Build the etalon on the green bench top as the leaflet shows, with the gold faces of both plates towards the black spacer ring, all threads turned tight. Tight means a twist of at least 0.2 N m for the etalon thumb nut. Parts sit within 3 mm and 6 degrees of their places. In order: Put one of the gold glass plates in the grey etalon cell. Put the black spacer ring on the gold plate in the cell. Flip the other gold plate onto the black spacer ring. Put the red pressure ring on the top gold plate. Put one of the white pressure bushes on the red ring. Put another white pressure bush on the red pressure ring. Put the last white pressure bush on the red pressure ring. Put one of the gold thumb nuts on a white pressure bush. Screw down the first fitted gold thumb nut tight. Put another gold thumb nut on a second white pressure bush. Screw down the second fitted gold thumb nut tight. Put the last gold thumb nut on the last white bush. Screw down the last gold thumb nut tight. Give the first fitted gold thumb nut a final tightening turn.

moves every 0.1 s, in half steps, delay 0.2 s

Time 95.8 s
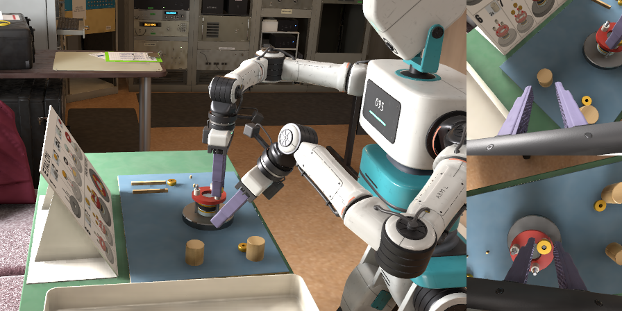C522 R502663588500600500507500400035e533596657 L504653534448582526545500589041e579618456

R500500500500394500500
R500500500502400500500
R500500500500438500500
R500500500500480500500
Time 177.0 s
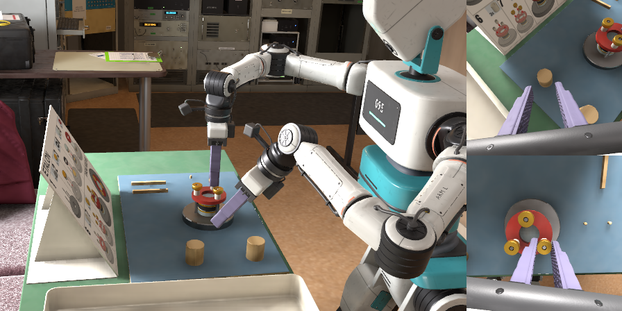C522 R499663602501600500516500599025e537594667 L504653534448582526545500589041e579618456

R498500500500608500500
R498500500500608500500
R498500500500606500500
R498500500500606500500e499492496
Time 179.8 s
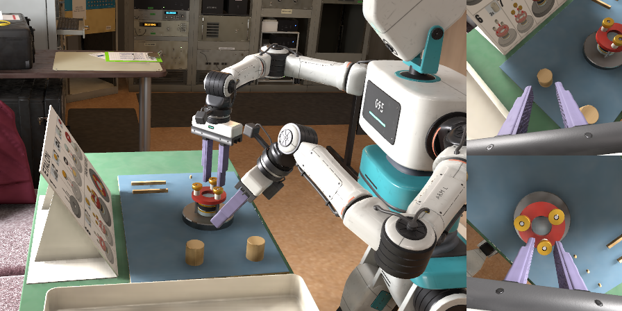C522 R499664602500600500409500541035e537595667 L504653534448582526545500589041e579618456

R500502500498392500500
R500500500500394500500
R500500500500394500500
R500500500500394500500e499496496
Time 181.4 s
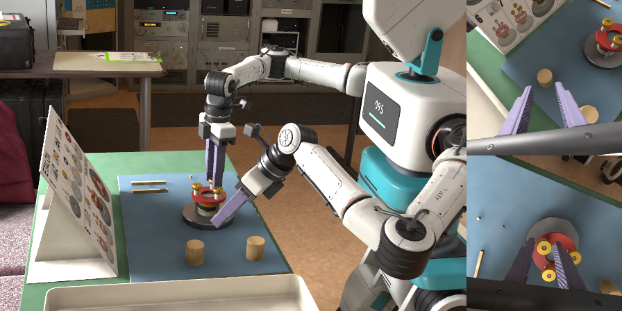C522 R499664602500600500543500410035e537597667 L504653534448582526545500589041e579618456

hold
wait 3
R500502498500544500500e500492500
R500502498500590500500
R500502498500604500500
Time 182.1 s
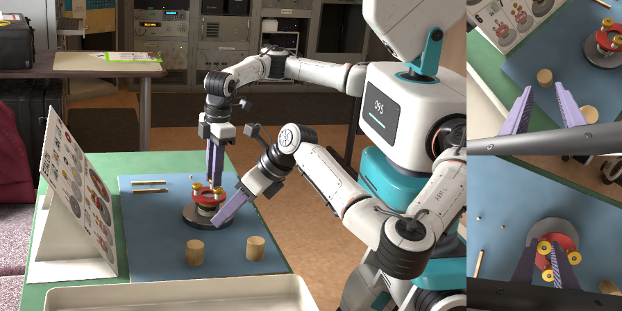C522 R499664602500600500539500408025e537596667 L504653534448582526545500589041e579618456

R500504498500604500500
R500504498500602500500
R500504498500604498500
R500506498500604498500
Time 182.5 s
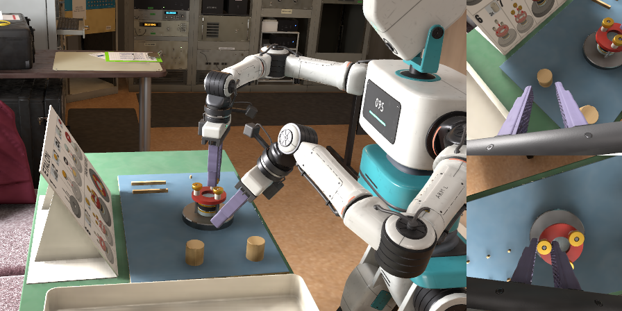C522 R499664602500600500461500408025e537596667 L504653534448582526545500589041e579618456

R500506498500604500500e500496500 Le500500498
R500506498500606500500
R500506498500608500500
R500506498500608500500
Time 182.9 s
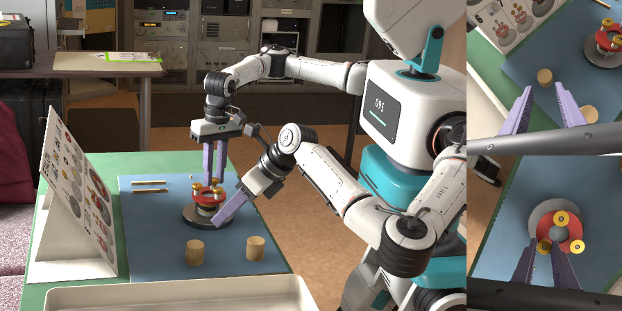C522 R499664602500600500407500464025e537595667 L505653534448582526545500589041e579618456

R498506498500608500500
R498506498500608500500
R498506498500608500500e500498500
R498506498500608500500
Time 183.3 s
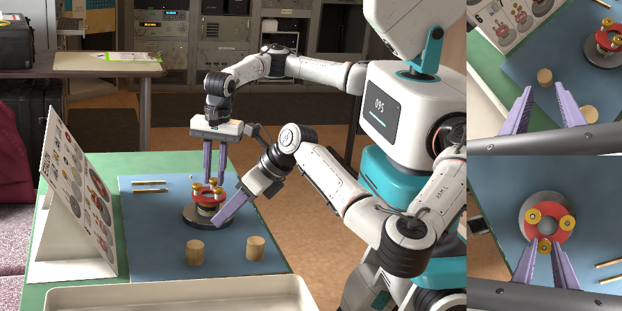C522 R499664602500600500410500544025e537595667 L505653534448582526545500589041e579618456

R498506498500608500500
R498506498500610500500
R498506498500610500500e502496502
R498506498500610500500
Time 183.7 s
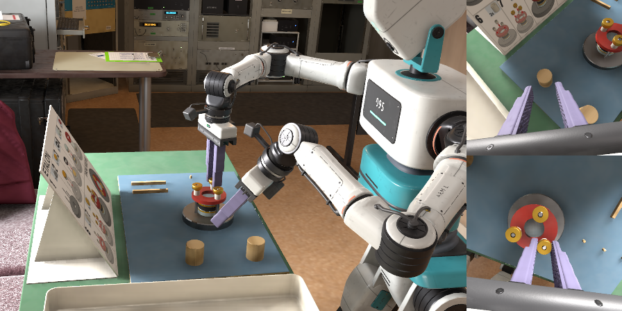C522 R499664602500600500472500596025e537595667 L505653534448582526545500589041e579617456

R498506498500610500500
R500506498500610500500
R500504498500608500500
R498504498500608500500
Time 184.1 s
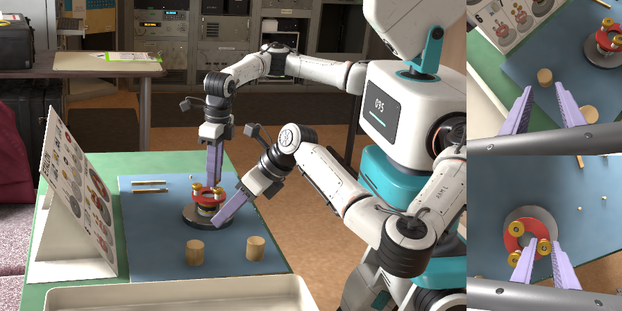C522 R499664602500600500552500585026e537594667 L504653534448582526545500589041e579617456

R498504498500610500500e502494502
R498502500500610500500
R498502500500602500500
R500502500500564500500
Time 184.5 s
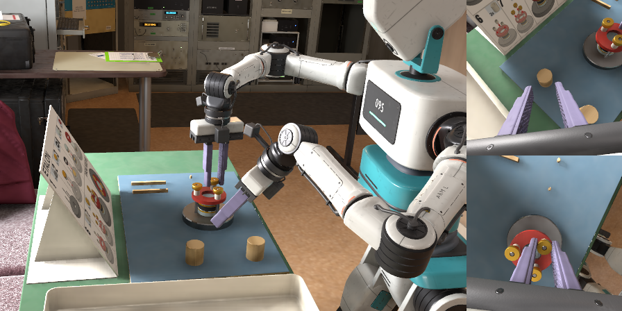C522 R499664602500600500596500529026e537594667 L505653534448582526545500589041e579617456

R500500500500522500500
hold
hold
R500500500500502500510
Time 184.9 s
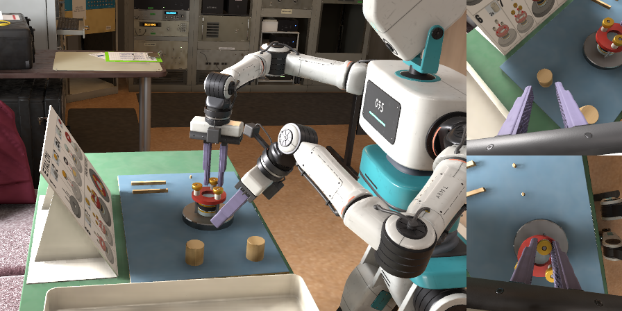C522 R499665602500600500598500481025e537594667 L504653534448582526545500589041e579617456

hold
hold
hold
hold
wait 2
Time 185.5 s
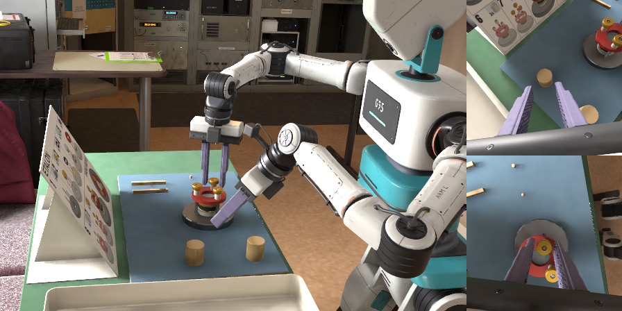C522 R499665602500600500598500480035e537594667 L504653534448582526545500589041e579617456

hold
R500496500500482500500
R500490500500460500500
R500484500500436500500
R500478500500416500500
R500476500500406500500
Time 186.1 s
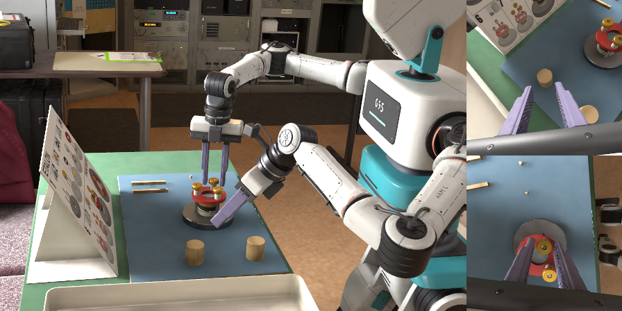C522 R499663602500600500600500501035e537593667 L504653534448582526545500589041e579617456

R500478500500402500500
R501486492500400500500e497490492
R502496484500400500500
R503500482500400500500
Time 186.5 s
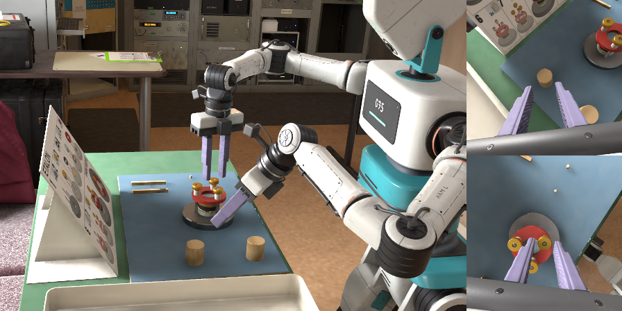C522 R499658602500600500574500568035e537591666 L504653534448582526545500589041e579618456

R504500484500400500500
R504500482500402500500
R504502482500402500500
R504500482500400500500
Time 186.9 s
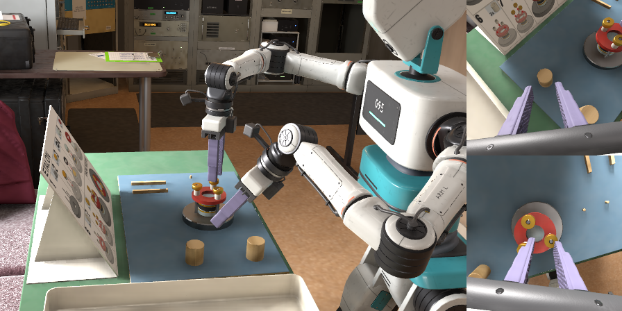C522 R500658598500600500515500599035e536592664 L504653534448582526545500589041e579618456

R504500482498400500500
R503500482498400500500
R503500482500400500500
R504500482500400500500e496498487
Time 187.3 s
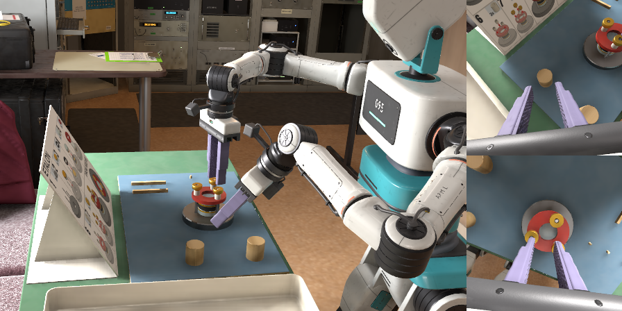C522 R501658594501600500435500576035e534593661 L504653534448582526545500589041e579618456

R504500482500400500500e497494490
R504502484500400500500
R504502484500400500500
R501508490498402500500
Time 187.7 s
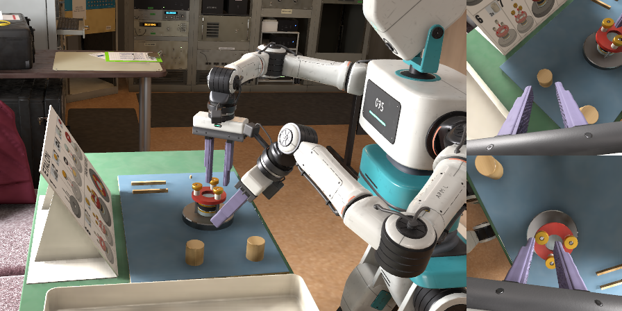C522 R502658590500600500400500509035e533593657 L505653534448582526545500589041e579618456

R501518496498402500500
R500520500500404500500
R500518502500412500500
R500514500500432500500
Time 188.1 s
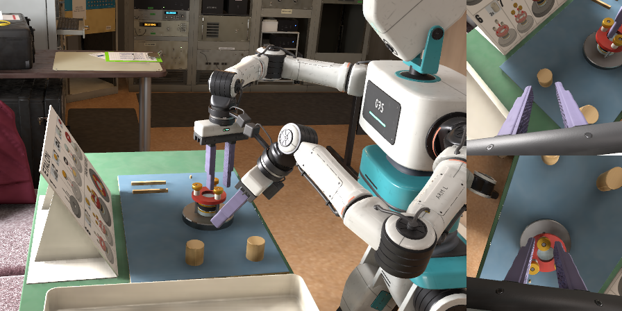C522 R502661588500600500422500437035e533595657 L504653534448582526545500589041e579618456

R500510500500454500478
R500506500500476500500
hold
hold
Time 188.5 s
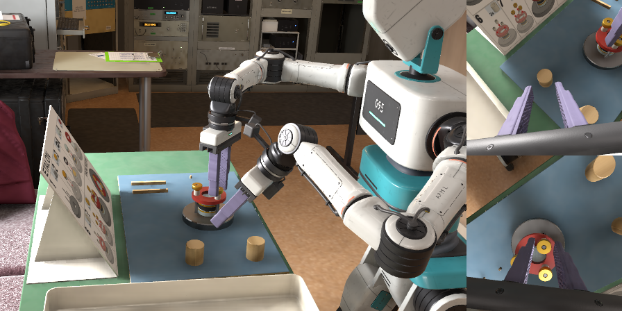C522 R502663588500600500458500409035e533597657 L504653534448582526545500589041e579618456

hold
hold
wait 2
R500500500500534500500
R500500500500570500500
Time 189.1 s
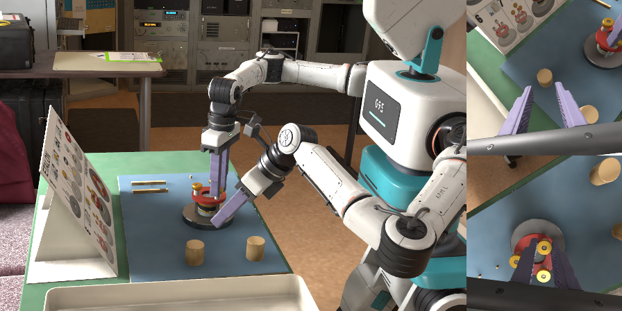C522 R502664588500600500459500409026e533597657 L504653534448582526545500589041e579618456

R500502500500582500500
R500502500500582500500
R500502500500580500500e500496500
R498504498500580500500
